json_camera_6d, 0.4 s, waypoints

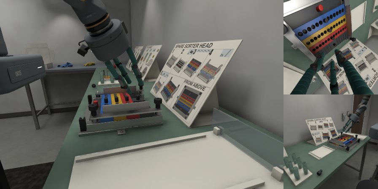R -32 -36 508, 33 62 71, -53 -50 69, 42. Base. Camera 248, -2 -95 -30
{"arm": {"position": [-0.032, -0.036, 0.508], "rotation": [-0.779, 0.604, -0.165, -0.530, -0.497, 0.687], "gripper": 0.042}, "base": [0.000, 0.000, 0.000]}

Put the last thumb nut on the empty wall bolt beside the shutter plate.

{"arm": {"position": [-0.133, -0.086, 0.612], "rotation": [-0.820, 0.514, -0.251, -0.509, -0.455, 0.731], "gripper": 0.041}, "base": [0.000, 0.000, 0.000]}
